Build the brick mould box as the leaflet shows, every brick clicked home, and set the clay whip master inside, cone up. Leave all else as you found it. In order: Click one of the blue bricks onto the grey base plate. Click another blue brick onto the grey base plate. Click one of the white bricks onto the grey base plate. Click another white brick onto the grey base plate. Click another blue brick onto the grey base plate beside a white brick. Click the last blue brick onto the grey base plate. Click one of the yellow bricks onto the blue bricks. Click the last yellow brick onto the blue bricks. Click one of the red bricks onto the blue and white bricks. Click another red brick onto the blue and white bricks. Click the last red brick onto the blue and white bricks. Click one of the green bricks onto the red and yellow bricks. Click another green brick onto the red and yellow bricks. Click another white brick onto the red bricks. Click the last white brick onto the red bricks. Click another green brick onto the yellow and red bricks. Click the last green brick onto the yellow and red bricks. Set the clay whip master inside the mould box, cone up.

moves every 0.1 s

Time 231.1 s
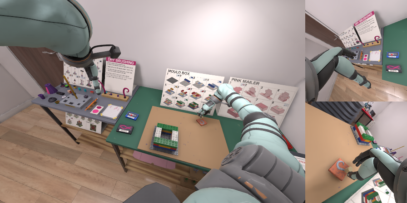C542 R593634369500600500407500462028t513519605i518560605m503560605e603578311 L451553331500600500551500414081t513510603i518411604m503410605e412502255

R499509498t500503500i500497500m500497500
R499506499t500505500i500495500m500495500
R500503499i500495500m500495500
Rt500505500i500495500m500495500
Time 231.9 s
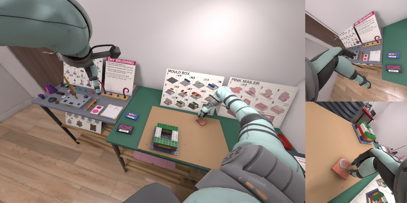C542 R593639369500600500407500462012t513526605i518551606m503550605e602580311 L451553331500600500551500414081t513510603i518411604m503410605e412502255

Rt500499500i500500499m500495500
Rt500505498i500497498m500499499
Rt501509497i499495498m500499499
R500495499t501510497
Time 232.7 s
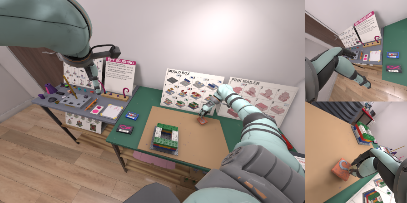C542 R593634369500600500407500462009t513527604i518549605m503549605e604577310 L451553331500600500551500414081t513510603i518411604m503410605e412502255

R498485497500501500500t501509497i499493498m501497498
R490483493500503500500t501511497
R480479488500506500500
R468477482500508500500
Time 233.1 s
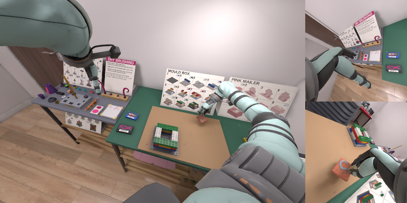C542 R589627367501600500406501467009t513528604i518549606m504549605e609573306 L451553331500600500551500414081t513510603i518411604m503410605e412502255

R460477478500510501500i500492497
R455477475500512501500
R452478474500513501500
R452486474500513501500
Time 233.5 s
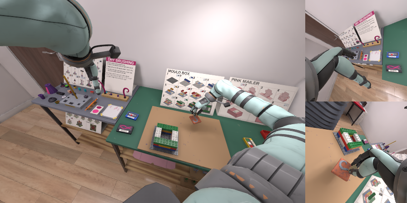C542 R570618358501600500401501483009t512528604i518549605m504550605e616567296 L451553331500600500551500414081t513510603i518411604m503410605e412502255

R452494474500512501500
R452497474500512501500
R451498474500513502500
R451498474500513502500
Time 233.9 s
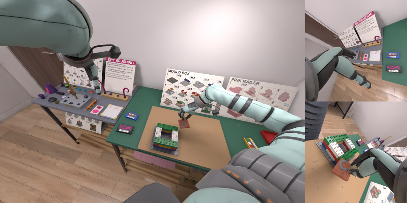C542 R549617347501600500400501502009t512528604i518549605m504550605e618566293 L451553331500600500551500414081t513510603i518411604m503410605e412502255

R453498475500512501500
R458498477500511501500e494494513
R464498481500510501500e493497514
R474498486500507501500t502511497m500496499e494497512
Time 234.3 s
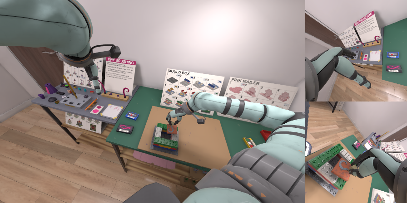C542 R530617338501600500402501519009t512528604i518549605m504550605e615562299 L452553331500600500551500414081t513510603i518411604m503410605e412502255

R484499491500504501500
R493501495
R498502498
R499502499
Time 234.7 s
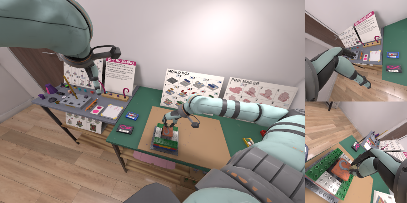C542 R526618336500600500402500522009t513528605i518549605m504549605e614563301 L452553331500600500551500414081t513510603i518411604m503410605e412502255

hold
R500499498
R500499498
hold
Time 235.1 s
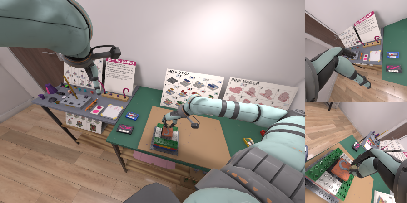C542 R526619336500600500402500522009t513528605i518549605m504549605e614563301 L452553331500600500551500414081t513510603i518411604m503410605e412502255

hold
R500500497500503500500
R500502495500506500500
R500505496t503511496
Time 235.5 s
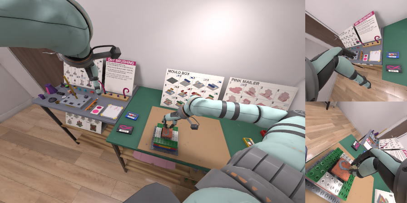C542 R526620335500600500404500526009t513528605i518549605m504549605e614564300 L452553331500600500551500414081t513510603i518411604m503410605e412502255

R499510498
R500517498
R501522499
R500523499
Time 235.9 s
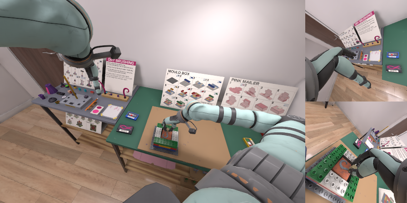C542 R526628335500600500404500527009t514528604i518549605m504549605e614570300 L452553331500600500551500414081t513510603i518411604m503410605e412502255

R500519498
R500513499
R500508500
R501505500t500509497
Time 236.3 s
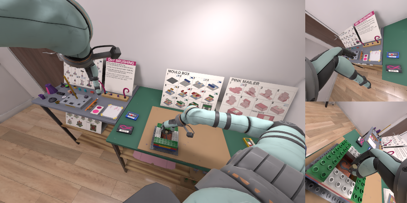C542 R526635335500600500404500527008t515529604i519550606m504549605e613576299 L452553331500600500551500414081t513510603i518411604m503410605e413502256

R501503500
R501501500
hold
hold
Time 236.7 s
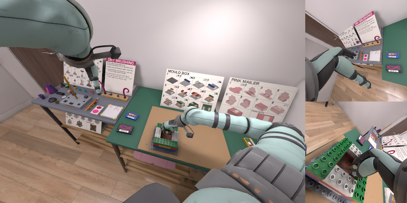C542 R527636335500600500404500527008t514528604i518549605m504549605e613576298 L452553331500600500551500414081t513510603i518411604m503410605e412502255

Rt500508498i499494498m500497499
R499497499t500503499i500498499m500499499
Rt500499500i500501500m500501500
Rt500499500i500502500m500502500
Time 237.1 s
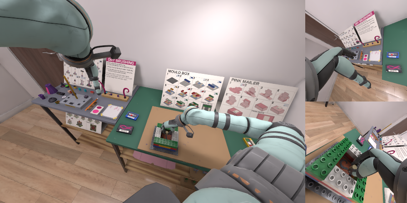C542 R526636335500600500404500527010t514527604i519550605m503549605e613576299 L452553331500600500551500414081t513510603i518411604m503410605e412502255

R500497498t500499500i500502500m500502500
R500496498t500498500i500502500m500503500
R500493499i500502500m500503500
R500488499m500502500
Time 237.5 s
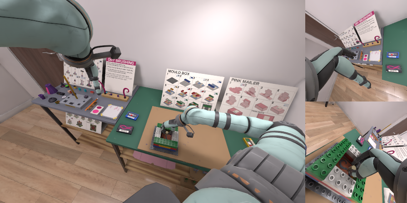C542 R527634335500600500404500527015t514525604i519552605m503552605e613575299 L452553331500600500551500414081t513510603i518411604m503410605e412502255

R500481499t500501500i500502500m500502500
R500475499t500499500i500503500m500503500
R500469500t499493500i500509500m500508500e503478503
R500465502t499487500i499513500m500513500
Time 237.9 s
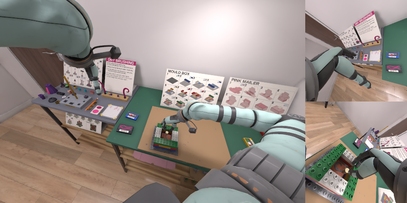C542 R527624336500600500404500527021t514523604i519556605m503556605e614566300 L452553331500600500551500414081t513510603i518411604m503410605e412502255

R502464505t499482500i499517500m500517500
R502464507t500481500i499518500m500518500
R502470507t500481500i500518500m500518500
R503477506t500482499i500517499m500518500
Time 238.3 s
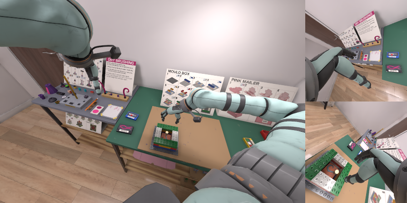C542 R528610339500600500404500527063t513502605i518578606m503577606e614555301 L452553331500600500551500414081t513510603i518411604m503410605e412502255

R502487503
hold
R500498499
Rt500499500
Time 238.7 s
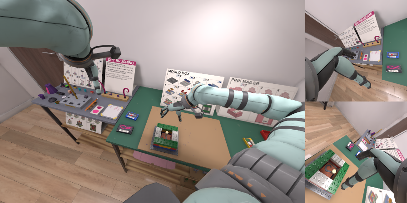C542 R528607340500600500404500527081t513490603i518587605m503589606e614554301 L452553331500600500551500414081t513510603i518411604m503410605e412502255

hold
hold
hold
hold
